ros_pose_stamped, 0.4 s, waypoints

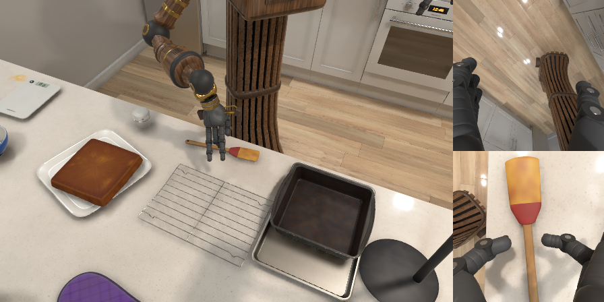R 427 -334 960, 26 24 -94, 81 -58 8, 36, tips 0 -31 129, 23 102 130, 0 23 131, -23 103 129. L 436 370 1321, 0 0 -100, 0 -100 0, 126, tips 0 76 145, 23 -74 147, 0 -74 147, -23 -74 147. Camera 1218 -609 1818, -64 22 -74, 33 94 0
right_pose: {position: {x: 0.4268, y: -0.3345, z: 0.9598}, orientation: {x: -0.872, y: -0.455, z: -0.173, w: 0.047}}
right_gripper: {position: 0.0362}
right_thumb: {thumb_x: 0.0000, thumb_y: -0.0305, thumb_z: 0.1292}
right_index: {index_x: 0.0230, index_y: 0.1016, index_z: 0.1301}
right_middle: {middle_x: 0.0000, middle_y: 0.0234, middle_z: 0.1307}
right_ring: {ring_x: -0.0230, ring_y: 0.1029, ring_z: 0.1289}
left_pose: {position: {x: 0.4357, y: 0.3697, z: 1.3214}, orientation: {x: 1.000, y: 0.000, z: 0.000, w: 0.000}}
left_gripper: {position: 0.1261}
left_thumb: {thumb_x: 0.0000, thumb_y: 0.0758, thumb_z: 0.1449}
left_index: {index_x: 0.0230, index_y: -0.0741, index_z: 0.1465}
left_middle: {middle_x: 0.0000, middle_y: -0.0741, middle_z: 0.1465}
left_ring: {ring_x: -0.0230, ring_y: -0.0741, ring_z: 0.1465}

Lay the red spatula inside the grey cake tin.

right_pose: {position: {x: 0.4274, y: -0.3345, z: 0.9595}, orientation: {x: -0.873, y: -0.455, z: -0.170, w: 0.050}}
right_gripper: {position: 0.0303}
right_thumb: {thumb_x: 0.0000, thumb_y: -0.0250, thumb_z: 0.1293}
right_index: {index_x: 0.0230, index_y: 0.1022, index_z: 0.1295}
right_middle: {middle_x: 0.0000, middle_y: 0.0229, middle_z: 0.1306}
right_ring: {ring_x: -0.0230, ring_y: 0.1023, ring_z: 0.1292}
left_pose: {position: {x: 0.4352, y: 0.3697, z: 1.3216}, orientation: {x: 1.000, y: 0.000, z: 0.000, w: 0.000}}
